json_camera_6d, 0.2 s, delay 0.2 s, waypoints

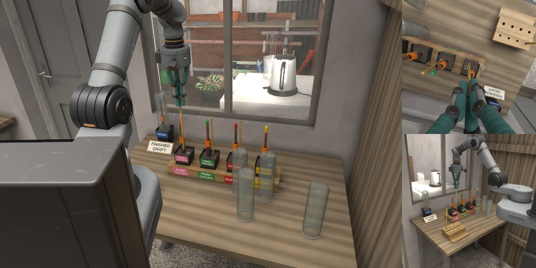R -77 -116 1039, 5 88 48, -76 35 -56, 6. Base. Camera 723, -5 -87 -48
{"arm": {"position": [-0.077, -0.116, 1.039], "rotation": [0.653, 0.333, -0.680, -0.756, 0.346, -0.556], "gripper": 0.006}, "base": [0.000, 0.000, 0.000]}

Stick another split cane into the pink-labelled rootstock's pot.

{"arm": {"position": [-0.060, -0.122, 1.052], "rotation": [0.654, 0.337, -0.678, -0.755, 0.355, -0.552], "gripper": 0.006}, "base": [0.000, 0.000, 0.000]}
